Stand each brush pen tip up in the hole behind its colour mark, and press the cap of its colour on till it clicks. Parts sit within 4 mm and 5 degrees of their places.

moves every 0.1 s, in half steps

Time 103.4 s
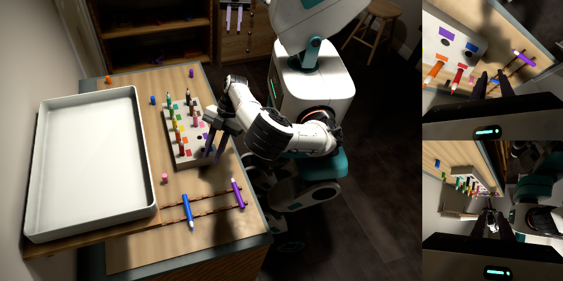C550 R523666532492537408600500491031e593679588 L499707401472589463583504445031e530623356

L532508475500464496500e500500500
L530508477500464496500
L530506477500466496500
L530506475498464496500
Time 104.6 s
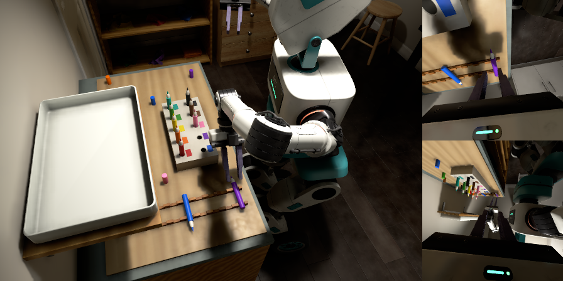C550 R523666531492537408600500491031e593678588 L519714385512585448598500522031e529624355

L522518480496486500500
L511512489
hold
L500500500
hold
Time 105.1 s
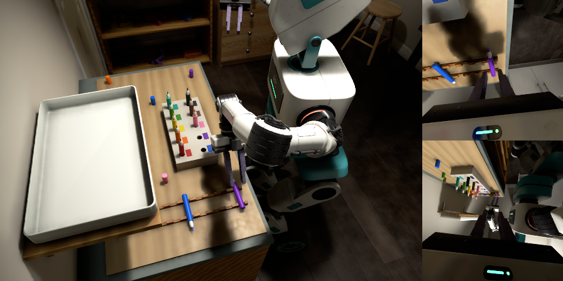C550 R523666532492537408600500491031e593678588 L522716382514584447596500526031e529625353

L500504500
L499520494
L501538488
L503544486500500498500e488516499
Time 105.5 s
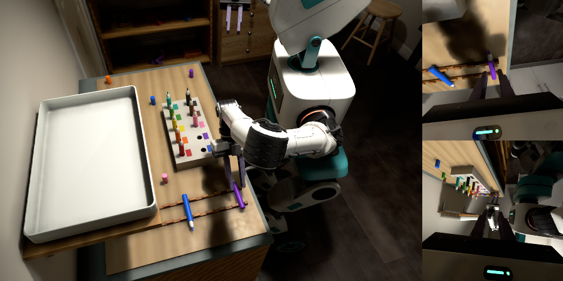C550 R523666532492537408600500491031e593678588 L522720381514584447597500526031e528627353

L503542488
L503532492
L503522494
L502510496
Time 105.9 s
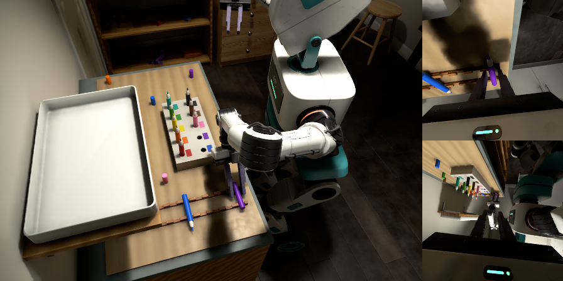C550 R523666531492537408600500491031e593678588 L522728379515584447597500526031e526630353

L500504500
hold
L498500500500500500469
hold
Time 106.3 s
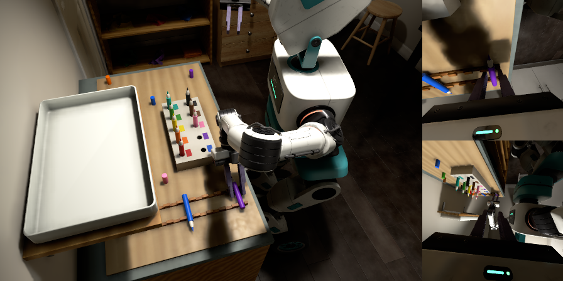C550 R523666531492537408600500491031e593678588 L522728379515584447597500526031e526631353

L500500500
hold
hold
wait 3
L500482500
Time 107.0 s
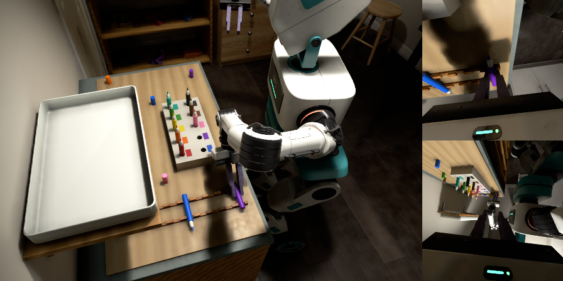C550 R523666531492537408600500491031e593678588 L522728379515584447597500526017e526631353

L498460502502500502500
L495444511508500503500
L490438519516500505500
L484444526525500506500
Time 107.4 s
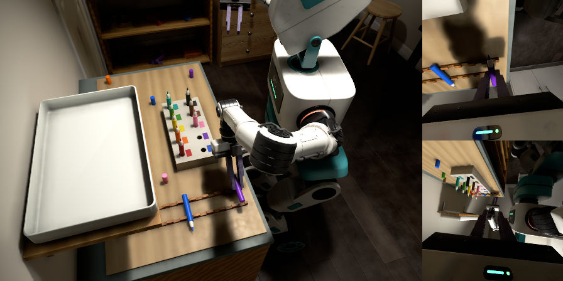C550 R523666532492537408600500491031e593678588 L521717381512588453597500526017e533627347

L481454530531500509500
L479460532533500509500e549504459
L479462536533500509500e543508464
L477464538533500509500e539514464
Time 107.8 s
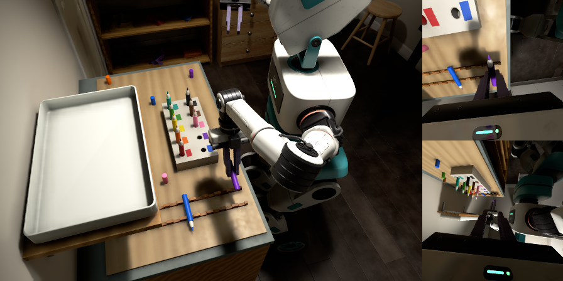C550 R523666531492537408600500491031e593679588 L517707389507597476597500526017e544627338

L477466536535500511500e535520467
L475468538535500511500
L476468540533500509500
L476470540533500509500
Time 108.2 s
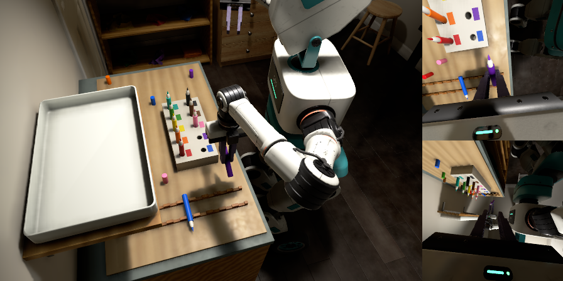C550 R523666531492537408600500491031e593678588 L512700397500600502597500526017e550632331

L474472543535500511500
L474476545535500511500
L472480545535500509500
L470484547535500509500
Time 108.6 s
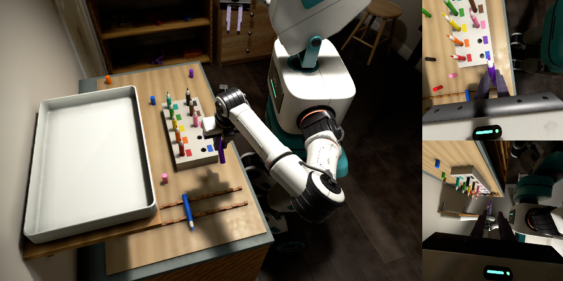C550 R523666532492537408600500491031e593678588 L506694407493596528597500526017e553638326

L470488547535500511500
L470492547535500511500e511526487
L470498547535498511500
L470502549535498511500
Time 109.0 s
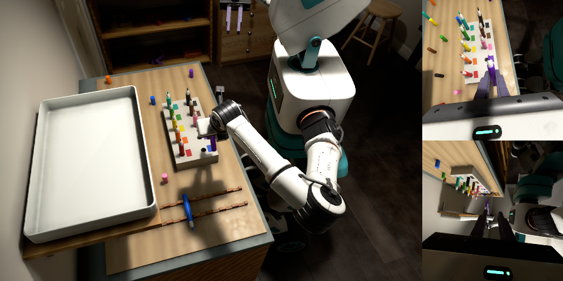C550 R523666532492537408600500491031e593679588 L499693417486584552597500526017e555644324

L472506549535500511500
L472510547535500511500
L470512545535500511500
L470518547531500509500
